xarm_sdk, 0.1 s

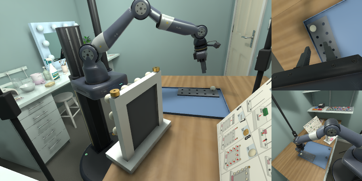R 554 447 156, 17 12 -98, 29 -95 -6, 38. Base. Camera 843 -413 454, -66 62 -43, 72 68 -12
arm.set_servo_cartesian([554.4, 446.8, 156.4, -176.2, -11.3, 16.4])
arm.set_gripper_position(293)
base.move(0.0, 0.0, 0.0)

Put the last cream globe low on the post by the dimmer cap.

arm.set_servo_cartesian([578.0, 467.3, 114.1, -179.2, -14.3, 22.5])
base.move(0.1, 0.0, 0.0)
